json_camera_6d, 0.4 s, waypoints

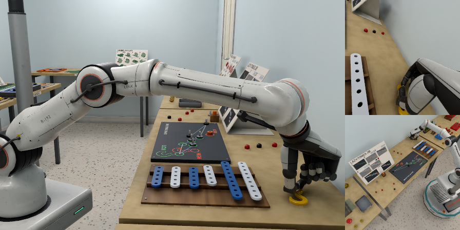R 323 193 806, 3 97 26, 79 -18 59, 0, tips 25 52 154, 26 79 155, 9 62 99, -14 57 88, -30 57 79. Base. Camera 372, 1 -97 -24
{"arm": {"position": [0.323, 0.193, 0.806], "rotation": [-0.616, -0.187, 0.765, 0.787, -0.183, 0.589], "gripper": 0.000, "thumb": [0.025, 0.052, 0.154], "index": [0.026, 0.079, 0.155], "middle": [0.009, 0.062, 0.099], "ring": [-0.014, 0.057, 0.088], "little": [-0.030, 0.057, 0.079]}, "base": [0.000, 0.000, 0.000]}

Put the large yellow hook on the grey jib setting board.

{"arm": {"position": [0.315, 0.165, 0.806], "rotation": [-0.612, -0.189, 0.768, 0.790, -0.186, 0.584], "gripper": 0.000, "thumb": [0.025, 0.054, 0.154], "index": [0.026, 0.077, 0.155], "middle": [0.009, 0.063, 0.094], "ring": [-0.015, 0.058, 0.084], "little": [-0.030, 0.058, 0.076]}, "base": [0.000, 0.000, 0.000]}
